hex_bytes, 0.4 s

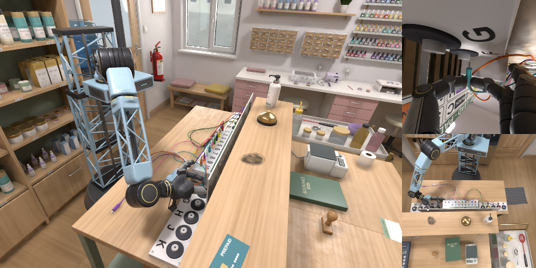R 37 609 638, 71 34 62, -67 6 74, 3, tips 0 -15 158, 30 95 176, 0 12 161, -30 96 176. Camera 682, 2 52 85, 100 -4 0

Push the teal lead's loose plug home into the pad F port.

80A784830800800800FFF800800800800800800800800800800800800
